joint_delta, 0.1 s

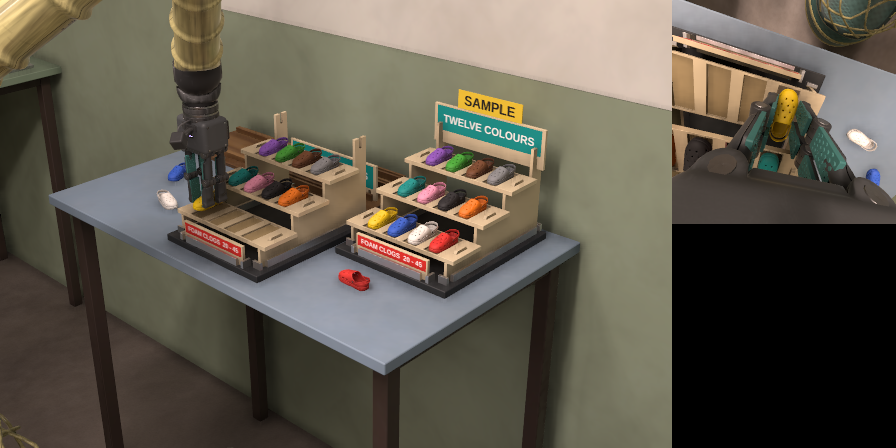R joints 140 36 25 128 -71 -46 -124, 578 -222 94, 1 0 -100, -9 100 0, 26. Torso joints 615. Base. Camera -283 -1617 793, 58 69 -43, 76 -65 -2

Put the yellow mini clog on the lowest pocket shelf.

R497499499497499502499497 B500500500
